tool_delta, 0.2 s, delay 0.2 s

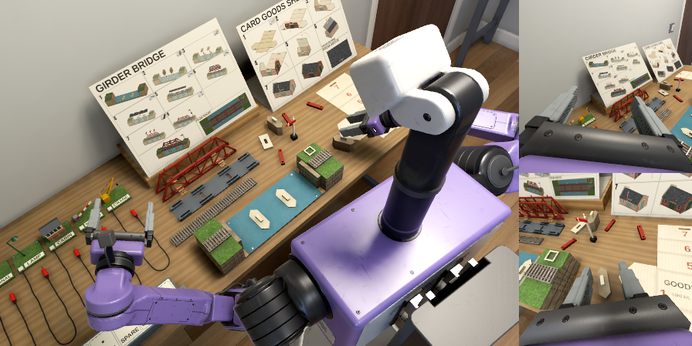R 183 871 789, -70 62 36, 46 0 89, 47. L -349 681 422, -12 9 99, 93 36 8, 94. Base. Camera 964, -7 81 59, 100 9 0

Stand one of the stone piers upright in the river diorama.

R472488500503499497500 L500500500500500500500 B500500500
